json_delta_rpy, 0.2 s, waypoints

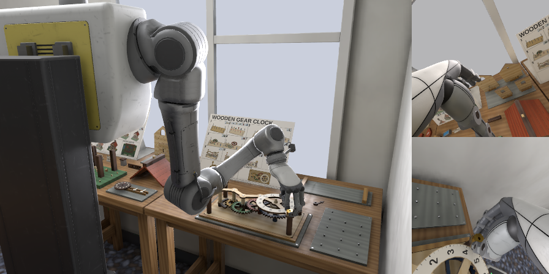R 357 -472 98, 1 0 -100, -76 -65 0, 15, tips 16 35 134, 25 65 135, 7 68 135, -11 46 60. L 649 202 370, 0 0 -100, -100 0 0, 104, tips 9 10 133, 25 -112 135, 6 -113 135, -11 -113 131. Base. Camera -565 -525 607, 90 32 -29, 33 -94 -2

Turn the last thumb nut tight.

{"right": {"position": {"x": -1.0, "y": 1.1, "z": -0.4}, "rotation": {"roll": 0.1, "pitch": 0.3, "yaw": 0.0}, "grip": 0.01, "thumb": {"thumb_x": 0.0, "thumb_y": 15.0, "thumb_z": -5.0}, "index": {"index_x": -1.0, "index_y": -5.6, "index_z": -1.9}, "middle": {"middle_x": 0.0, "middle_y": -8.0, "middle_z": -3.0}, "ring": {"ring_x": 0.0, "ring_y": -0.8, "ring_z": 0.6}}, "left": {"position": {"x": -0.4, "y": -0.2, "z": 0.3}}, "base": {"forward": -0.1, "left": 0.0, "turn_left": 0.0}}
